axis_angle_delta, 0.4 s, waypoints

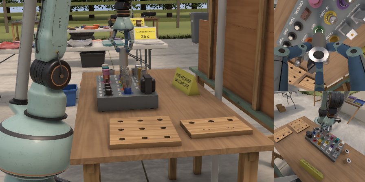R 347 109 238, -1 1 -100, 96 -26 -1, 34, tips 0 -26 145, 21 12 145, -21 12 145. Base. Camera -421 -1279 459, 50 83 -26, 85 -52 -2

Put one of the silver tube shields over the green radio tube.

position: 0.0 -0.5 -0.4; rotation: -1.00 0.00 0.04 0.6; gripper: 1.9; thumb: 0.0 1.1 -0.4; index: -1.4 -0.7 -0.6; middle: 1.4 -0.9 -0.6
base: 0.0 0.0 0.0
